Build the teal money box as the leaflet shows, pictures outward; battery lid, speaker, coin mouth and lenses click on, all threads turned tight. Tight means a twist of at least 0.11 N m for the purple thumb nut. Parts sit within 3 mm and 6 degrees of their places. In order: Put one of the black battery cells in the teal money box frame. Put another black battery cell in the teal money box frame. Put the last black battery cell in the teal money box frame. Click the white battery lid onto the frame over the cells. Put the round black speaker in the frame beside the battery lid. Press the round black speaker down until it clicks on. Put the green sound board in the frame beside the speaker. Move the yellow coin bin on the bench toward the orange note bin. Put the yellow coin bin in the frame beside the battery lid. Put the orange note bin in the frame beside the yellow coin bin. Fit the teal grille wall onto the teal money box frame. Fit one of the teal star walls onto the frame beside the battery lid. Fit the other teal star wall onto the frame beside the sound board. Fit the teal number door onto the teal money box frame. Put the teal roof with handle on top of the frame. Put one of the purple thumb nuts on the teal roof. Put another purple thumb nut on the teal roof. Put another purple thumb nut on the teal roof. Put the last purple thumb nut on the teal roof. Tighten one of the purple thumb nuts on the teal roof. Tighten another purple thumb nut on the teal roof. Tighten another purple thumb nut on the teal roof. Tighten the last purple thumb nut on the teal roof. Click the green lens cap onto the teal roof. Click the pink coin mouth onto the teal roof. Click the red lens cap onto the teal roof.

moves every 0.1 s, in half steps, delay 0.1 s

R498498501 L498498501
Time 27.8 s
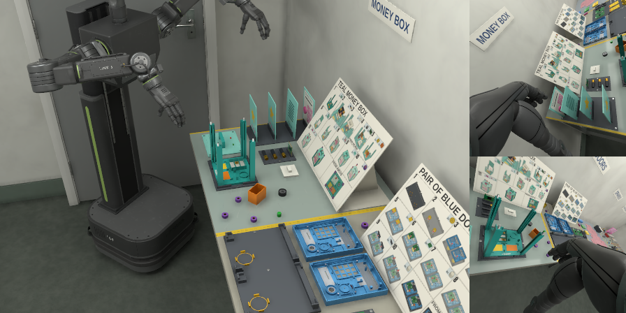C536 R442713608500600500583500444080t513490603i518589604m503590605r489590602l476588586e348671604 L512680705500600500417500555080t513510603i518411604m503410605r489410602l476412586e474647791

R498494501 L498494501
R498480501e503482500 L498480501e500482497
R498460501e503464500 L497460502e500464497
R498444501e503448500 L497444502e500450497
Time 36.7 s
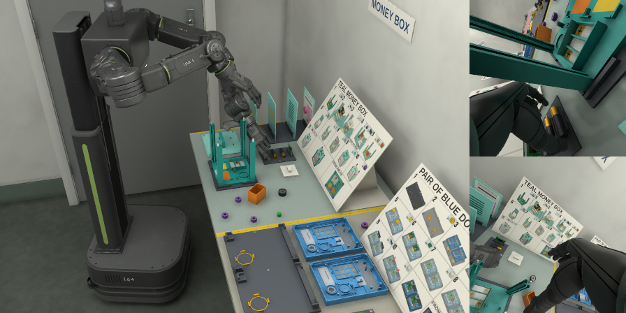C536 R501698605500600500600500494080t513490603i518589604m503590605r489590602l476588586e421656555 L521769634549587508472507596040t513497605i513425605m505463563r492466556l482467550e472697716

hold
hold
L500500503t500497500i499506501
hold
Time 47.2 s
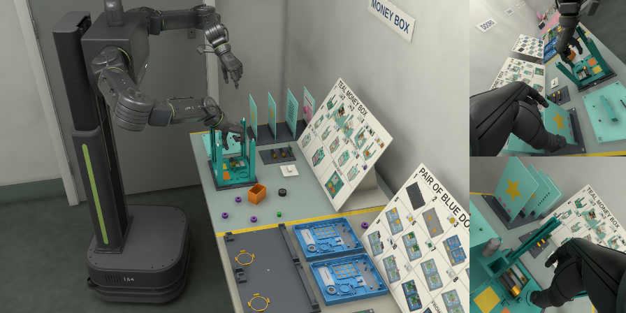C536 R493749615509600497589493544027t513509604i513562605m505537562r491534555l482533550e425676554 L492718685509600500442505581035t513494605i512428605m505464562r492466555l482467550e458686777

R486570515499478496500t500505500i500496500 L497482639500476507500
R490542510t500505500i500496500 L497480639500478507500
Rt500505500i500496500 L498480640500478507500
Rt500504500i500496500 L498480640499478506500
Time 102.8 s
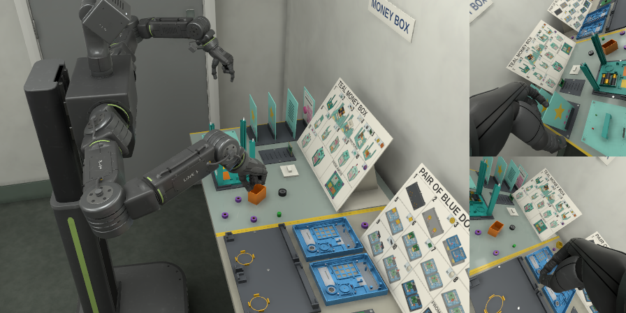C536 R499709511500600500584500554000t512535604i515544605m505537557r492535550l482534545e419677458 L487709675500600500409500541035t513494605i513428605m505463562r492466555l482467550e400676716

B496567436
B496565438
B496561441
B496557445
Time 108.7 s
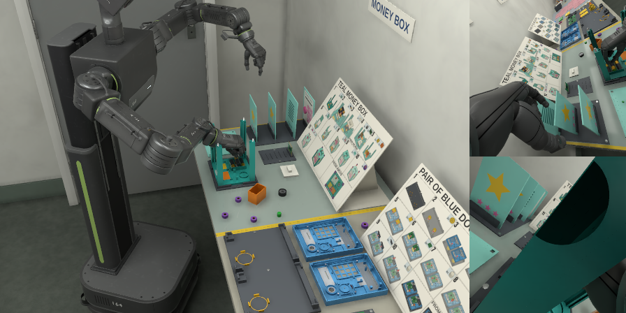C536 R497758619527595514594471519000t513533604i514545606m505537562r492534555l482533550e443700539 L513710688500600500430500572035t513494605i513428605m505463562r492466555l482467550e446677758

R494512495500498500500t500504500i500498499
R491522491t500505498i500494498
R491528494t500505498m500500498r500500498l500500499e494512499
R493528497500498500500m500500497l500500498e497512502
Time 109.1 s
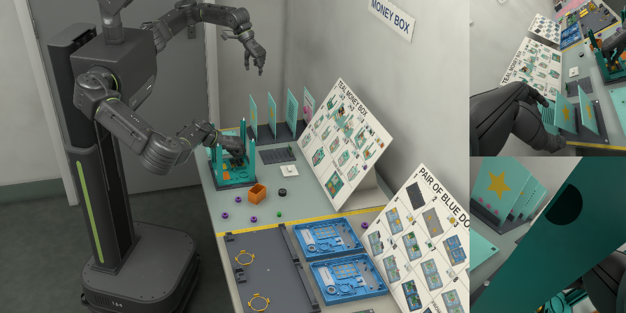C536 R496761618526595514594471520000t512533605i514542605m505537562r492534555l482533550e442702538 L513710688500600500430500572035t513494605i513428605m505463562r492466555l482467550e446677758

R496526498t501506498i501495498r500500497e498512504
R499528498t501508498i501492497m500500498e496516505
R499530498t502510497i502491497m500500498r500500498l500501498e497518507
R499530498t501509497m500500498r500501498e497518507
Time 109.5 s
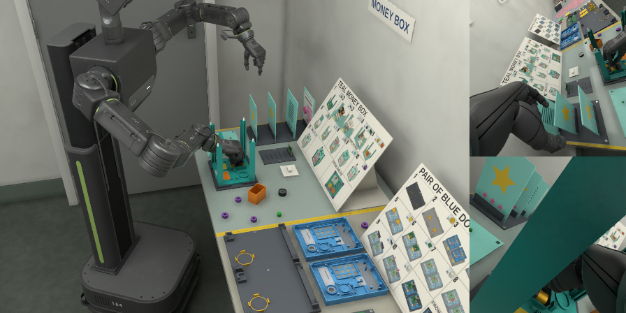C536 R496764618527595515593471520000t512533605i514541605m505537559r492533553l482533548e441703539 L513709688500600500430500572035t513494605i513428605m505463562r492466555l482467550e446676758

R499528498m500500498e497516507
Re499512506
R500520500500500500500r500501499
hold
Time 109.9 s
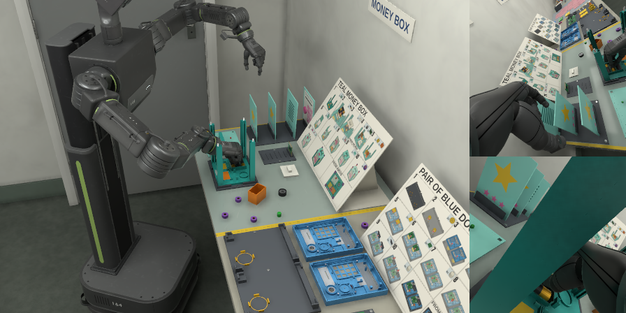C536 R495765618527595515593470520000t513534604i516542605m505537557r492535551l482534546e441704539 L512709688500600500430500572035t513494605i513428605m505463562r492466555l482467550e446676758

hold
hold
R503502500 L510512479502504499500t500498500i500503500
R503486500 L519528457503510498500t500496500i500505500
R503472500 L530546431505516494500t500496500i500505500
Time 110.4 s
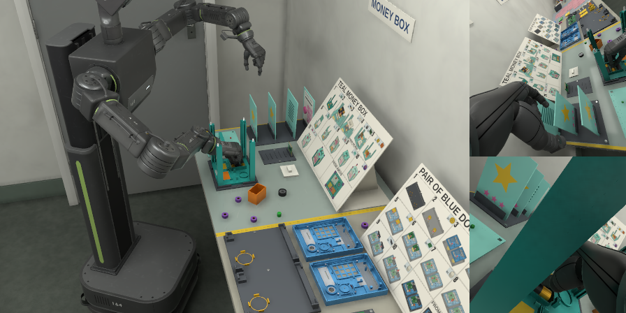C536 R495765618527595515593470520000t513534604i516541605m505537557r492535550l482534546e441704539 L513710687500600501431500572034t513493605i513429605m505463562r492466555l482467550e448675757

R500458500t501510497i500492497l500500499e508470494 L537554413506520491500t500496500i500505500
R496440498t501511496i500491496m500500499r500500499e509460491 L536560402508522490500t500496500
R494424499t502512496i501490496m500500498r500500498l500501498e509450489 L537564396506524488500t500500499i500501500
R495404496t502513495i502488495m500500498e509436484 L539566395506524488500t500495500i500505500m500500499r500500499l501500499
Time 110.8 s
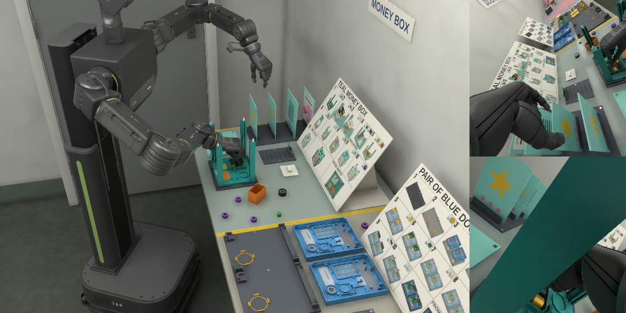C536 R496758618527595515593471520000t511534604i514541605m505537556r492535550l482534545e442698537 L520720673504600504440499580027t513488605i513435605m505463562r492466555l482467550e462670749

R494386492m500500498r500501498e505422479 L539568395505526489500t500499500i500501500m500501500r499500500l501500500
R491376477500500503500t502511496i500489495m500501498l500500499 L540568396505524489500t500496500i500503500
R484376460498500504500 L540568396504524488500t500499500i500498500m500500501r500500501
R475386437497500507500t503505499i501496499r499500499l500500499 L540568394505524487500
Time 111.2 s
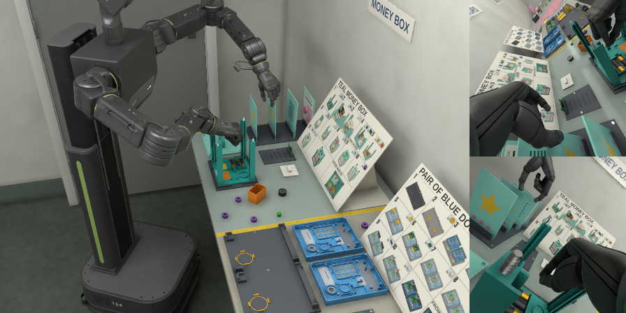C536 R495740616526595514594471520000t511534604i514541605m505538554r492536548l481535544e442685533 L527731656510599507451499587022t513486604i513437605m505464562r491467555l482467550e477670734

R466402416496500508500t502504499i501497499m500499501r500500501l501500500e430414434 L540568394505524487500t500501500e570520395
R461422398494502509500m500499502r500499502l501500501e409424429 L540568394504526485500e564524392
R457440386495502511500m500499503l501499502e391440427 L540568394502524486500e553530387
R455454380494502512500t501504498r500499502e380456433 L542568395502524486500
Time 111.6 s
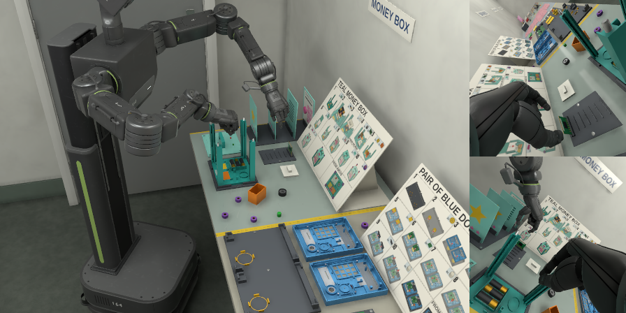C536 R490724602522597512595475520000t511534604i515542605m505537555r492535549l482535544e428672521 L535743639518598508464499593024t513486604i513436605m505463563r492466556l483467550e488673717

R453460377494500512500e367466439 L541566398502524486500
R453464377494500512500m500500501l500500501 L541564401502524486500
R453466377494502512500 L538562405501522487500
R453464377494502512500t501504499 L533552421499518488500
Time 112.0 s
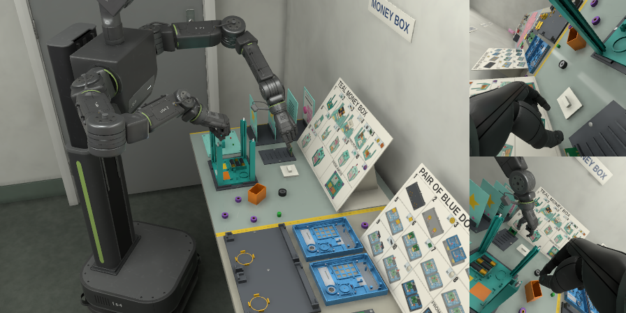C536 R482718582516598508596482521000t511534604i515542605m505537557r492535550l482534545e406668512 L542754621525596507477499597024t513486604i513435605m505463563r492466556l483467550e493681698

R453466377494502512500 L525540441500514490500
R453466377494500512500i500497499 L515522465
R454466378494500512500t501504499
R454464378494500512500i501497499 L500502497499502498500
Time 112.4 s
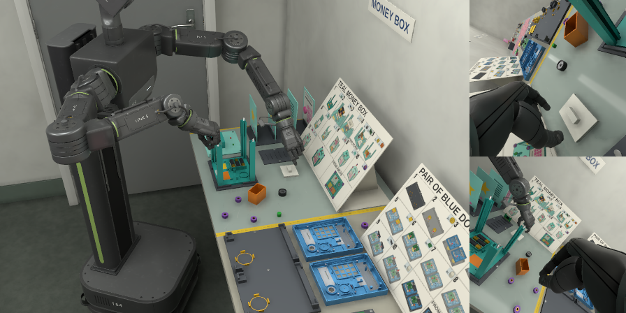C536 R475712561510599505597489520000t511534604i515542605m505537557r492535550l482534546e385671509 L546760612530595505485500599024t513486604i513435605m505463563r492466556l483467550e494687689

R454464378494502512500 L498500501
R454468378494502512500
R457474386494502512500
R467496411
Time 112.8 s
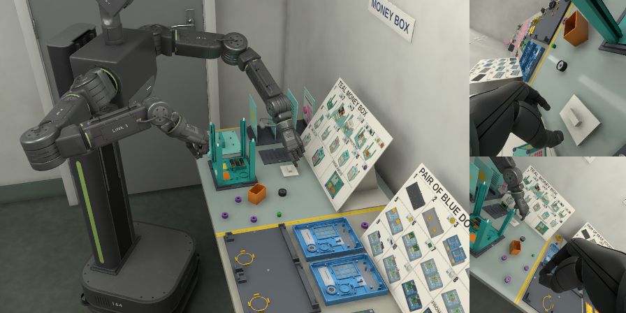C536 R467706541504600502598496520000t511534604i516542605m505537557r492535550l482534546e372675510 L546761611530595504486500599024t513486604i513435605m505463563r492466556l483467550e494688689

R477518443497500507500
R488524472t501503499
R495514489
hold
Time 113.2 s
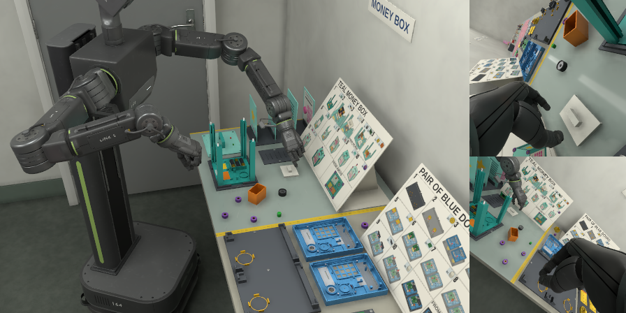C536 R464708531501600501598499520000t511534604i516542605m505537557r492535550l482534546e369677511 L546761611530595504486500599024t513486604i513435605m505463563r492466556l483467550e494688689

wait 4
R498500504
R499500506 L498498504
hold
R499498506
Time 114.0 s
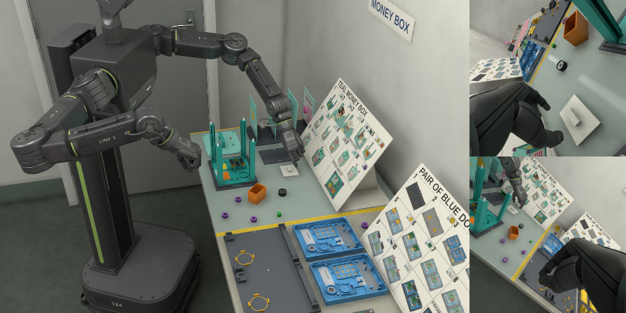C536 R464709531500600500598500520000t511534604i516542605m505537557r492535550l482534546e369677511 L546761611530595504486500599024t513486604i513435605m505463563r492466556l483467550e494688689

hold
hold
hold
L487510502500498500500
L476522504
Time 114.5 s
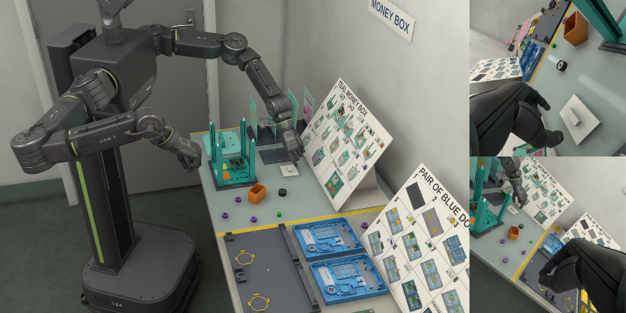C536 R464709531500600500598500520000t511534604i516542605m505537557r492535550l482534546e369677511 L546761611530595505485500599024t513486604i513435605m505463563r492466556l483467550e494688689

L472532505500498500500e499500498
L478532503
L485532503
L491530501
